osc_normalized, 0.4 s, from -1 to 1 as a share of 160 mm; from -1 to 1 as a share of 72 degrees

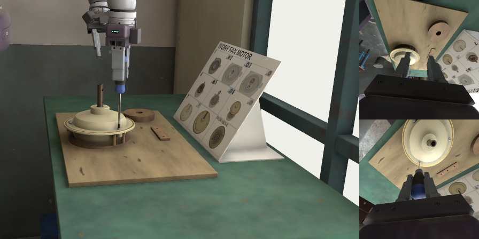R 406 -65 1021, 0 0 -100, 44 90 1, 27. L 418 233 1029, 8 -44 -89, 100 0 9, 42. Base. Camera 199 -1208 1238, 29 92 -27, 96 -29 6

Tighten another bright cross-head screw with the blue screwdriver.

[-0.010, 0.010, -0.001, 0.001, -0.004, -0.713, 1.00, 0.000, 0.000, 0.000, 0.000, 0.000, 0.000, 0.10, 0.000, 0.000, 0.000]
